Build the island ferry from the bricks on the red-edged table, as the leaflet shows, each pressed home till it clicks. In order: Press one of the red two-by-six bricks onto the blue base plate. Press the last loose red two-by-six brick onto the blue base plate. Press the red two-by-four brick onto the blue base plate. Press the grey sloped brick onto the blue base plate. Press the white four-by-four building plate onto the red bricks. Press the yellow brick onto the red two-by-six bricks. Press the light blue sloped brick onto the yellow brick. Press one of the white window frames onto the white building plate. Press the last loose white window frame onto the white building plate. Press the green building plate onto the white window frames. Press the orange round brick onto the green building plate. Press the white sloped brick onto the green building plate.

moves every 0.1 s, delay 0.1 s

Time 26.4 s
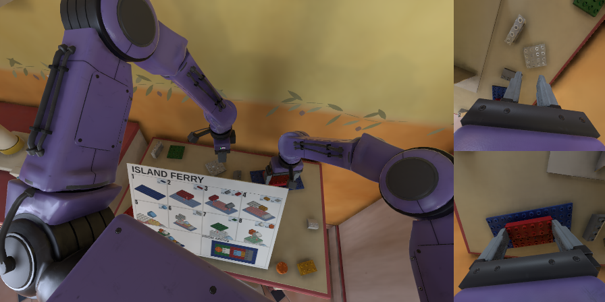C556 R546677336500600500401500487089e566565277 L493660351500600500487500599033e460534321

R500503500
R500504500
R500506500
R500508499500500499500
R500510499500500498500
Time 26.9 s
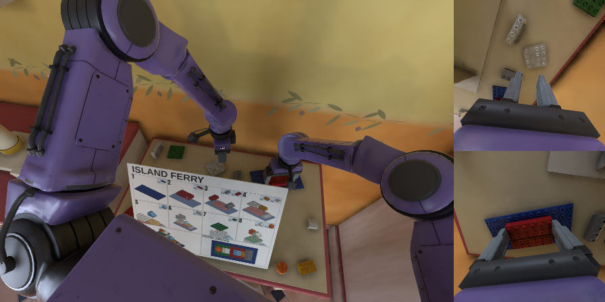C556 R546678337500600501401500487089e568567278 L493660351500600500487500599033e461534321

R500512500500500497500e496509501
R500513500500500496500e494510502
R500513500500500496500e495509501
R500513500499500500500e502511500
R501514499499500504500
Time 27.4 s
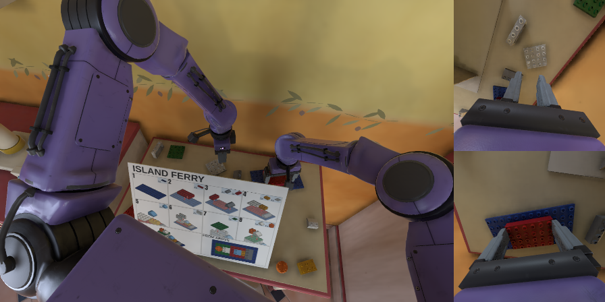C556 R546678338504600501401504487089e567568279 L493660352500600500487500599033e461534322

R501514500499500507500
R502513500499500508500
R501513499499500503500
R500513499500500500500
hold
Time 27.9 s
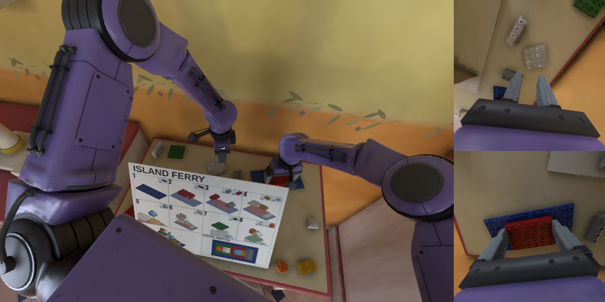C556 R547679338499600501401499487089e571570278 L493660352500600500487500599033e461534322

hold
hold
hold
hold
hold
R500507499 L494495499
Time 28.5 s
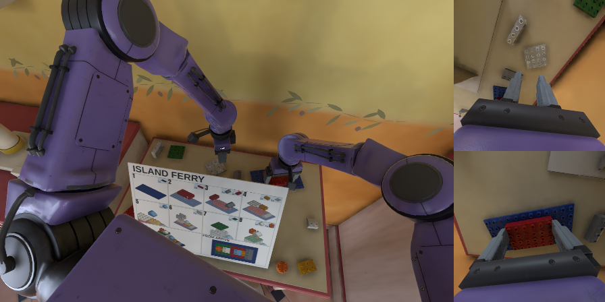C556 R546679338500600501401500487089e570570278 L493660352500600500487500599033e461534322

R500502499499500500514 L483490496
R500500499 L464489495500501500500
R500498499 L447491495500504500500
R500489498 L437495497500509499500e448491497
R502478495 L434498500500513499540
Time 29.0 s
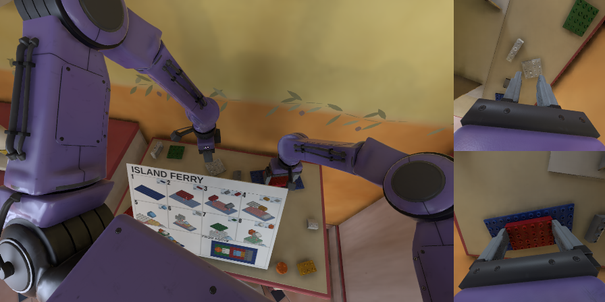C556 R546678336500600500401500487089e569568277 L478656349500600500490500599033e452528318

R508464485 L435502501500517499540
R516457472 L436504500500519499533
R524459458e528444476 L437505496500520499500
R529467448 L437505491500520499500
R532477442 L438507484499520499500
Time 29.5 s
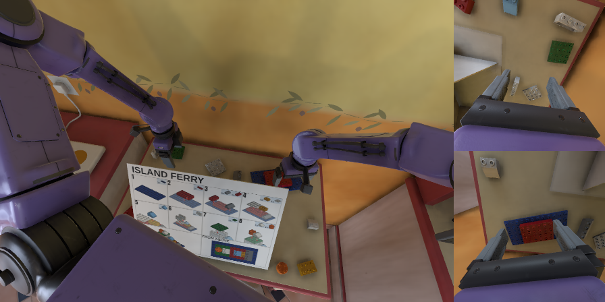C556 R552662325500600501401500487094e576550272 L449657348503600500518500598076e425529315

R533484440 L440508478499520499500
R533491439 L444510471499519499500e467502477
R532496441 L448512464500519499500e482496481
R529502447 L454513456500517500500e495492488
R525506457 L462514450499516500500e500493493
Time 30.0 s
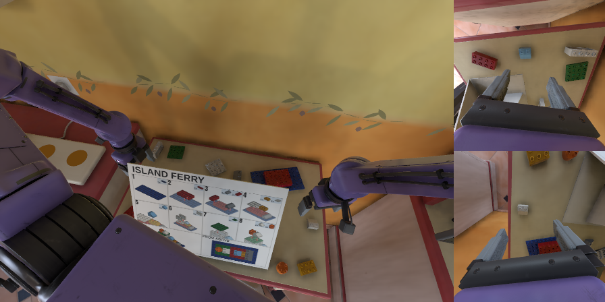C556 R567656299500600501401500487094e587532258 L423661336506600497547499588076e405531305

R517509470 L472516445499513500500e505496500
R509510483 L482519443499510500500e510501510
R504507493 L492521449500506500500
L500522459
L504520474e530519536
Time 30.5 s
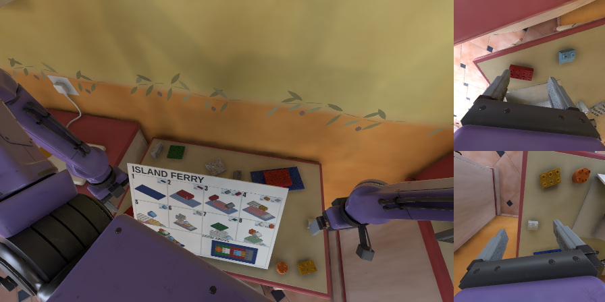C556 R573660289500600501401500487094e589530254 L413670312506600496561499579076e407531306

L504517487
L502510496
L500505499
hold
hold
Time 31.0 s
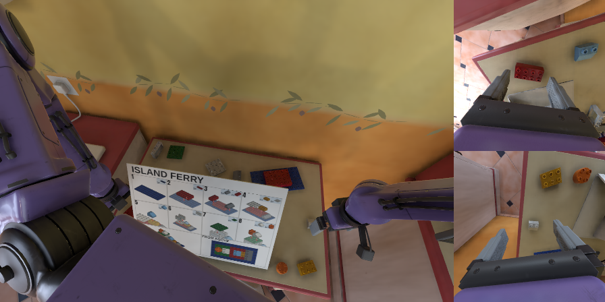C556 R573660288500600500401500487094e589530254 L414675306506600496561500579076e416537317

hold
hold
hold
hold
L500506499500501500500
L501512499
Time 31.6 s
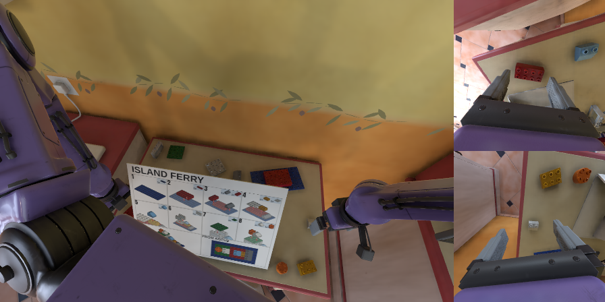C556 R573660289500600500401500487094e589530254 L414675306506600496561500579076e416537317

L501517500
L501517501
L500513500
L499508500
hold
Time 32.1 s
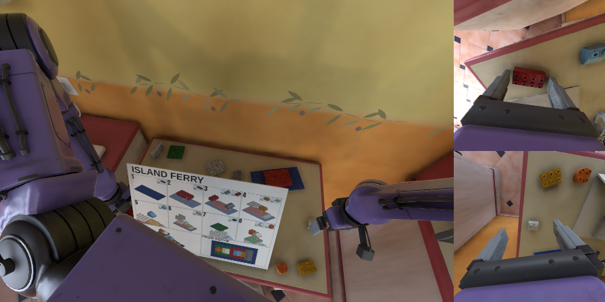C556 R573660288500600500401500487094e589530254 L415682306506600496562500578076e418544322

R500500499
hold
L501500500500500501476
hold
hold
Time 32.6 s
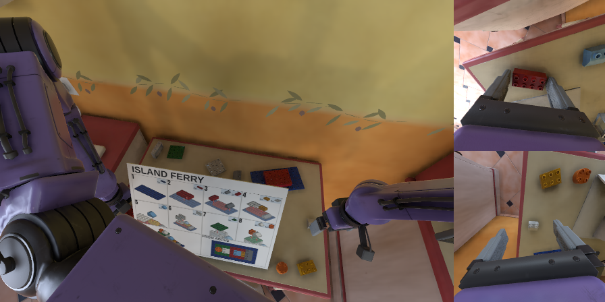C556 R573660288500600500401500487094e589530254 L414683306505600496562500579062e418545323

hold
hold
hold
L498491507
L498481516
L500475535
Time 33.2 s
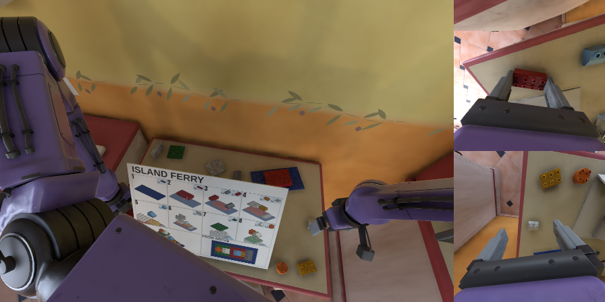C556 R573660288500600500401500487094e589530254 L414682307505600496562500578062e419545322

L503476551e456479460
L512478561e466490470
L523480562499499500500e486498488
L539483554500496500500e510499507
L552485544500492500500e525497516
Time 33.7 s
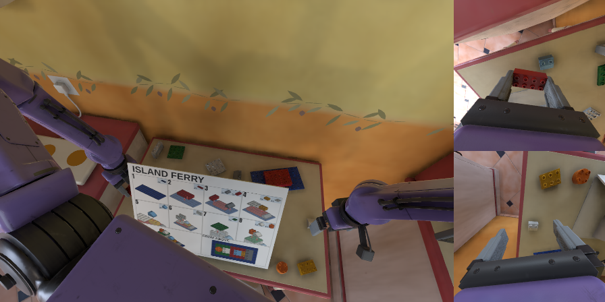C556 R573660289500600500401500487094e590530254 L418671329505600496562500579062e406536310

L561487531500489500500e538494521
L566489520500487499500
L568492511501486499500
L569494505501485499500
L569495501500485499500
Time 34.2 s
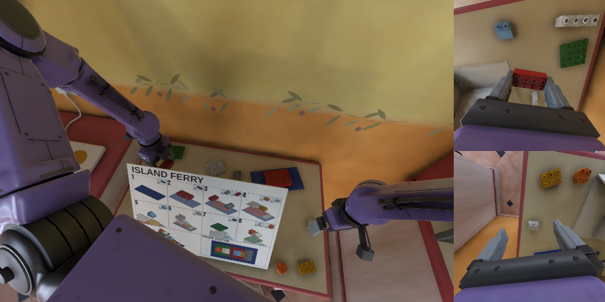C556 R573660288500600500401500487094e589530254 L445666344505600497547501588062e423534318

L570496499500484499500
L570497497500484499500
L569498496500485500500
L569498495500485500500
L569498495500486499500
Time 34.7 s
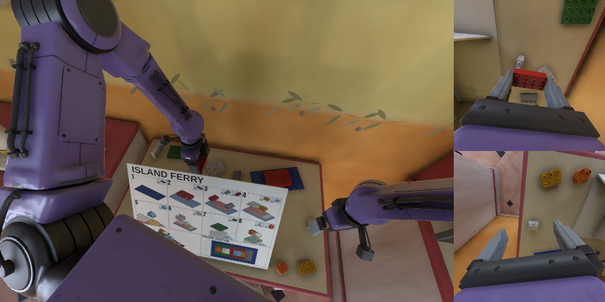C556 R573660288500600500401500487094e589530254 L477664344506600498524500597062e450532321

L570499494500486499500
L570500495500486499500
L570501496501487500500
L570501496501488500500
L570501497500490499500
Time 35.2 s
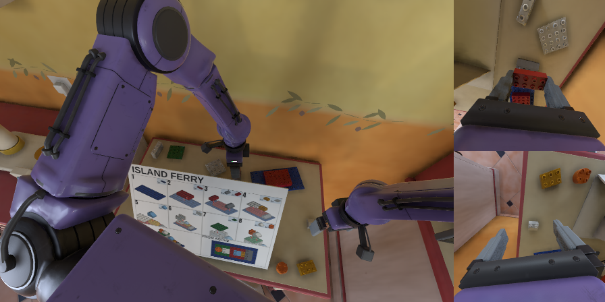C556 R573660288500600500401500487094e589530254 L509664342506600500501500600062e474536317

L570502498500491499500
L571504500500493499500
L572505501500495499500e531536492
L572508503e523546500
L567512504e517556505
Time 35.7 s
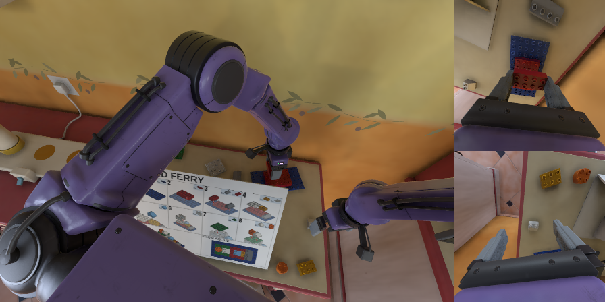C556 R573660288500600500401500487094e589530254 L542665341506600500488501599062e492547311

L547522505e511557506
L526531505e506550502
L509531504
L502524502
L499514502502500500500
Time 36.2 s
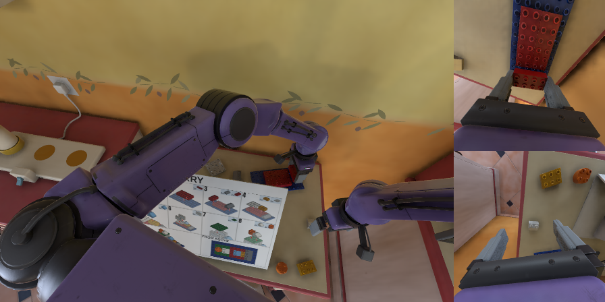C556 R573660288500600500401500487094e589530254 L562675342507600499487501599062e497571312

hold
hold
hold
hold
hold
hold
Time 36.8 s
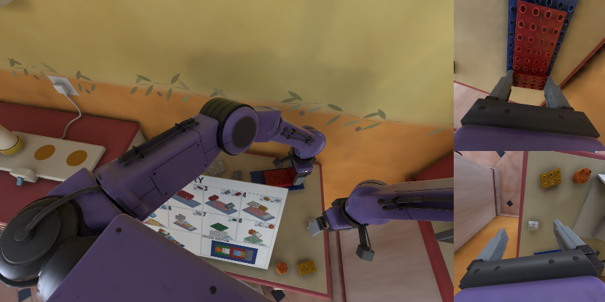C556 R573660288500600500401500487094e589530254 L562679343507600501487500599062e498574312

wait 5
L500501498
L500502497
L500502497e497504504
L500503499
L499503500
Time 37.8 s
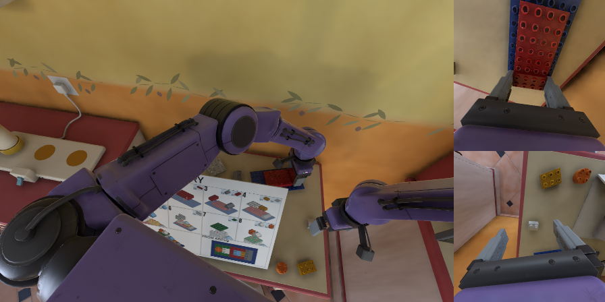C556 R573660288500600500401500487094e589530254 L562680342506600501487500599062e498574312

L500505500
L500506500
L500508499
L500511499
L500514499499500500500
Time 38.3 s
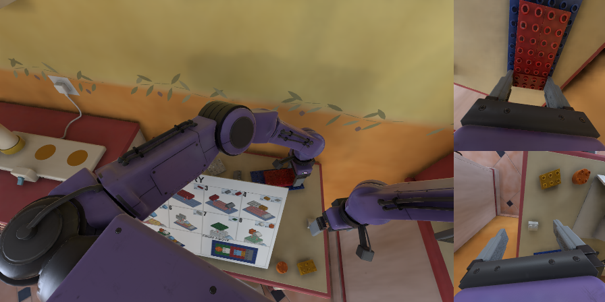C556 R573660289500600501401500487094e590530255 L562681343507600502487499599062e498576313

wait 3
L500511499
hold
hold
L500506499
L500501499499500500514
L500500499499500501508
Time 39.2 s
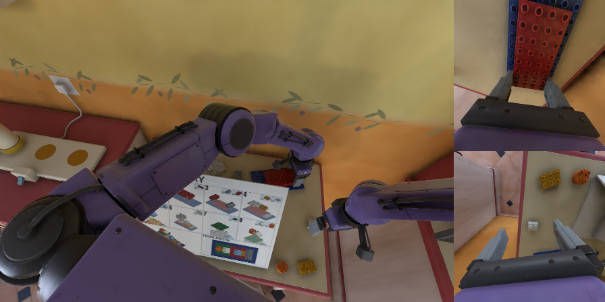C556 R573660289500600501401500487094e590530255 L562681343507600501487500599062e498577313

hold
L500498500500500500500
L499497499
L496491500
L490484500500501500500
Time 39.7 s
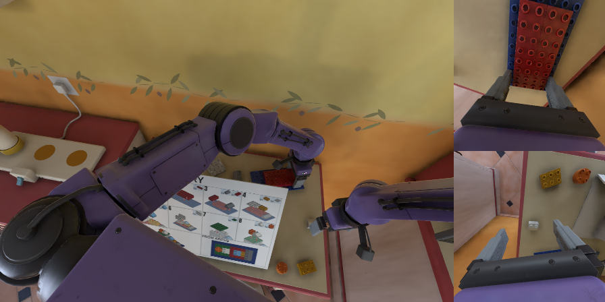C556 R573660289500600500401500487094e589530254 L562681342507600500487500599070e497576313

L474479501500503501500
L455479499500506502505
L442482499500508502500
L436488498499509503500
L434493499499509503500
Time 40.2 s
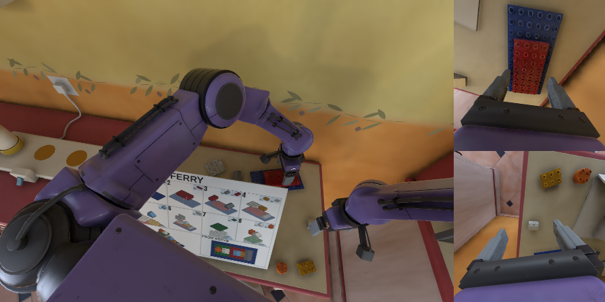C556 R573660288500600500401500487094e589530254 L548673342506600501493499600075e490559317

L434497499499509504500
L436499499500508503500
L438502498500507503500
L446505498500506503500e475489508
L457508499e480497508
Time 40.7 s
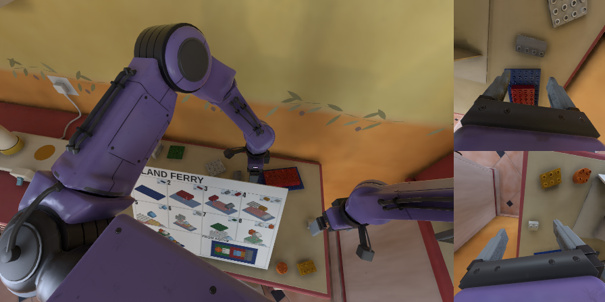C556 R573660288500600500401500487094e589530254 L518671341502600500506499600075e476546321

L473510500499502501500e489502506
L486511500e498505503
L496508500e500505502
L499504500
hold
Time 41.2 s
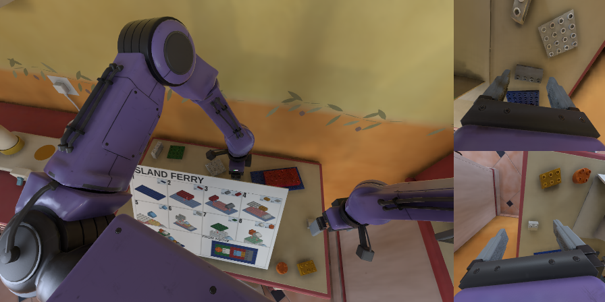C556 R573660288500600500401500487094e589530254 L506676341500600499510501599075e471546324

hold
hold
hold
hold
L502506499
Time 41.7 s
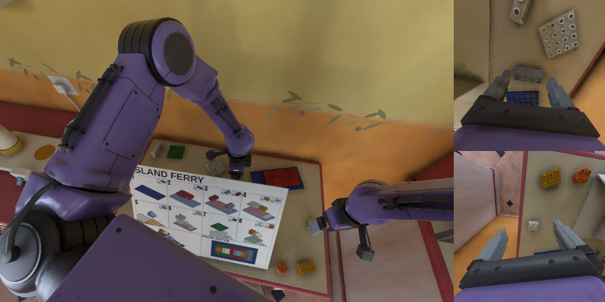C556 R573660288500600500401500487094e589530254 L506676341500600499510501599075e471546324

L503513499501500500500
L502518499
L501517500
L500512500
L500507500
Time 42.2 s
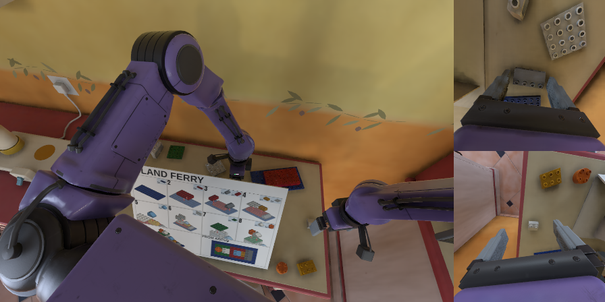C556 R573660288500600500401500487094e589530254 L507682340500600500510500600075e474551324

L500503500
hold
hold
L500500500500500500476
hold
hold
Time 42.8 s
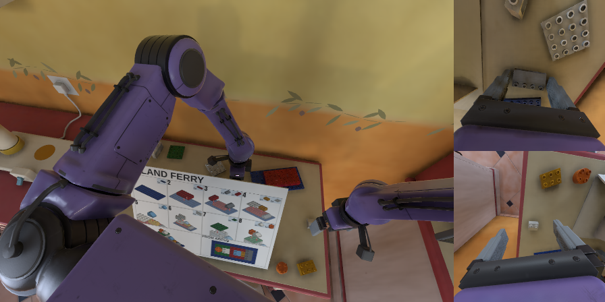C556 R573660288500600500401500487094e589530254 L507683341500600500510500599072e475552324

hold
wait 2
L501492499
L505484499500498500500
L519478498500494500500
L534479496500489500500
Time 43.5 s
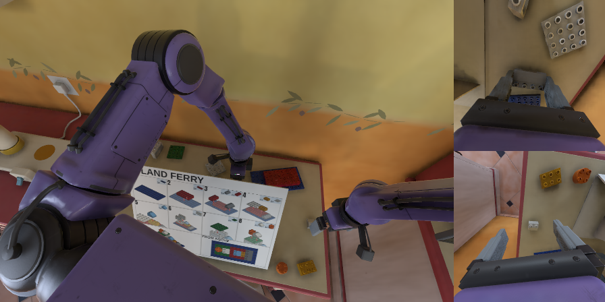C556 R573660288500600500401500487094e589530254 L508680340500600500509500600062e475550324

L544484495500486500500
L546493494499485500500
L539502495499488500500
L530509496500492500500
L517512498
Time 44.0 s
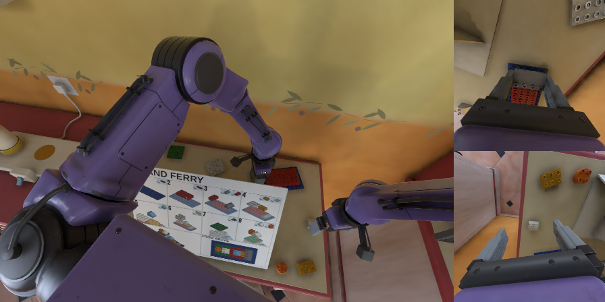C556 R573660288500600500401500487094e589530254 L526675338500600500488500599062e483550319

L507512499
L501508500500500499500
L500503500
hold
hold
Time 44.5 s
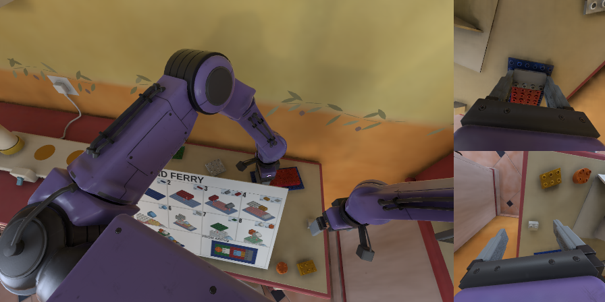C556 R573660288500600500401500487094e589530254 L530679338500600500486500599062e487555318

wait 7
L500501500
L501502500
L501503500500501501500
L501503500
L500503500
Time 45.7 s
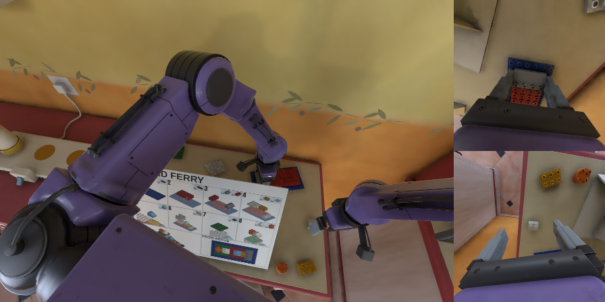C556 R573660288500600500401500487094e589530254 L530680338500600500487500599062e487555318

L500504500
L500506500
L500508500
L500511500
L500513500
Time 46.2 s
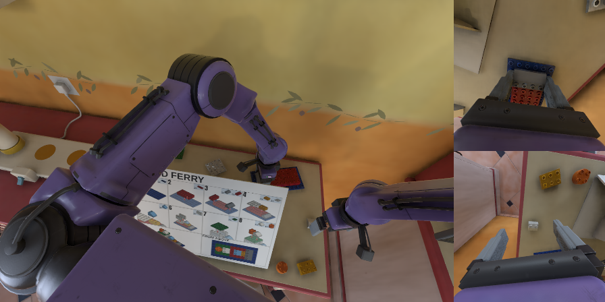C556 R573660289500600501401500487094e589530255 L530681339500600500487500599062e488557319

L499513500
hold
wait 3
L499506500
L499501500500500500514
L500500500500500500508
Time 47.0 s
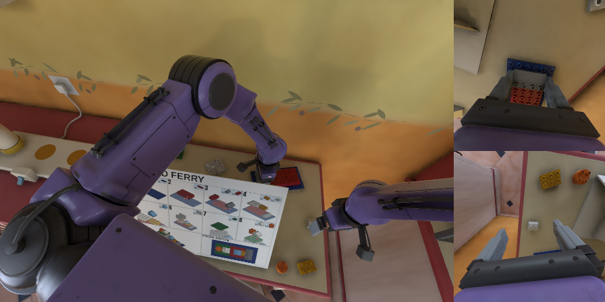C556 R573660289500600500401500487094e589530255 L530682339500600500487500599062e488557319

L500499500
hold
L500497499
L500490500
L499480501
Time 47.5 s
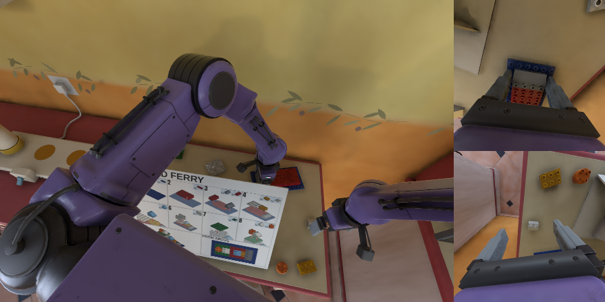C556 R573660289500600500401500487094e589530254 L530681338500600500487500599070e488556318

L490469504500498500500
L478465508499495500491
L461474514499490500500e469473508
L449489519499486500500e467482511
L443502521500484500500e469492513
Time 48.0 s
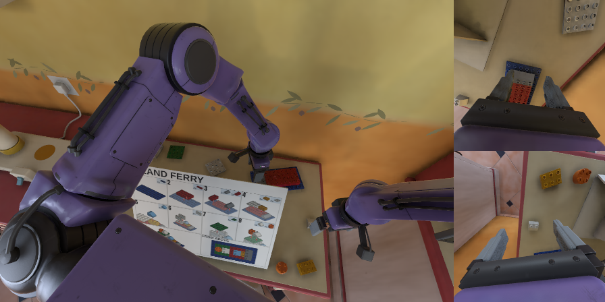C556 R573660289500600500401500487094e589530254 L520669342500600500479500598061e480545319

L442508522500484500500
L443511521500484501500
L445513520500486501500
L453515517500489501500
L462515514500493500500
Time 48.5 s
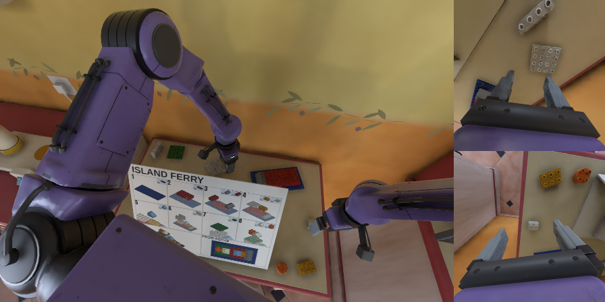C556 R573660288500600500401500487094e589530254 L494673351500600500456500590061e466543324

L476515509500496500500
L488514505
L496509501
hold
L500500500
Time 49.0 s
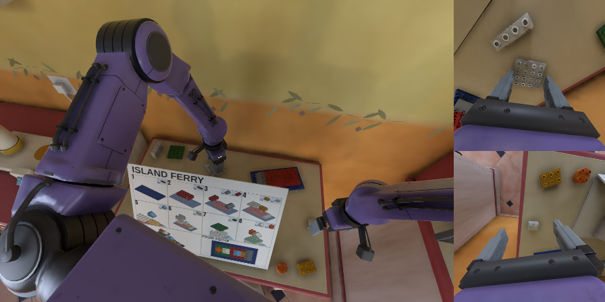C556 R573660288500600500401500487094e589530254 L486679354500600500451500587061e461548328

hold
hold
hold
hold
L501504499
L502508499
